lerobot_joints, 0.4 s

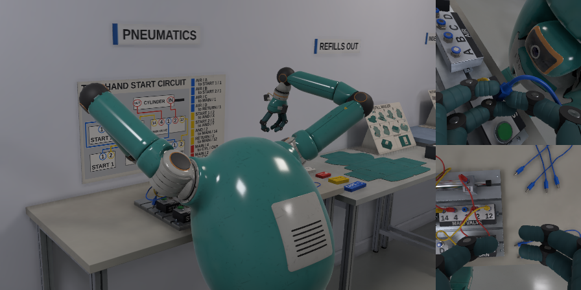R joints 89 136 -39 121 125 -86 112, 346 -418 1103, 29 0 -96, 0 -100 0, 22, tips 0 -20 130, 12 19 131, -12 18 130. L joints 152 54 -138 118 11 59 169, 278 27 960, -68 -51 -52, -72 56 40, 0, tips 0 5 129, 12 -17 131, -12 2 129. Torso joints 392. Base. Camera -955 918 1489, 75 -62 -24, -63 -78 2
{"right_j1.pos": 89.0, "right_j2.pos": 136.4, "right_j3.pos": -38.7, "right_j4.pos": 120.8, "right_j5.pos": 125.1, "right_j6.pos": -85.9, "right_j7.pos": 111.6, "right_grip.pos": 17, "right_thumb_x.pos": 0.0, "right_thumb_y.pos": -20.0, "right_thumb_z.pos": 129.8, "right_index_x.pos": 11.5, "right_index_y.pos": 18.8, "right_index_z.pos": 130.6, "right_middle_x.pos": -11.5, "right_middle_y.pos": 18.5, "right_middle_z.pos": 130.5, "left_j1.pos": 152.2, "left_j2.pos": 53.7, "left_j3.pos": -137.5, "left_j4.pos": 118.4, "left_j5.pos": 11.4, "left_j6.pos": 59.2, "left_j7.pos": 168.9, "left_grip.pos": 0, "left_thumb_x.pos": 0.0, "left_thumb_y.pos": 5.5, "left_thumb_z.pos": 129.4, "left_index_x.pos": 11.5, "left_index_y.pos": -16.8, "left_index_z.pos": 130.7, "left_middle_x.pos": -11.5, "left_middle_y.pos": 2.0, "left_middle_z.pos": 128.8, "t1.pos": 391.8, "forward.pos": 0.0, "left.pos": 0.0, "turn_left.pos": 0.0}

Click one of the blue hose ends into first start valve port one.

{"right_j1.pos": 89.0, "right_j2.pos": 136.4, "right_j3.pos": -38.7, "right_j4.pos": 120.8, "right_j5.pos": 125.1, "right_j6.pos": -85.9, "right_j7.pos": 111.7, "right_grip.pos": 17, "right_thumb_x.pos": 0.0, "right_thumb_y.pos": -19.9, "right_thumb_z.pos": 129.8, "right_index_x.pos": 11.5, "right_index_y.pos": 18.8, "right_index_z.pos": 130.7, "right_middle_x.pos": -11.5, "right_middle_y.pos": 18.2, "right_middle_z.pos": 130.3, "left_j1.pos": 149.5, "left_j2.pos": 53.2, "left_j3.pos": -138.1, "left_j4.pos": 117.6, "left_j5.pos": 10.3, "left_j6.pos": 58.6, "left_j7.pos": 167.1, "left_grip.pos": 0, "left_thumb_x.pos": 0.0, "left_thumb_y.pos": -10.7, "left_thumb_z.pos": 115.2, "left_index_x.pos": 11.5, "left_index_y.pos": 0.1, "left_index_z.pos": 121.7, "left_middle_x.pos": -11.5, "left_middle_y.pos": 12.5, "left_middle_z.pos": 120.4, "t1.pos": 391.8, "forward.pos": 0.0, "left.pos": 0.0, "turn_left.pos": 0.0}
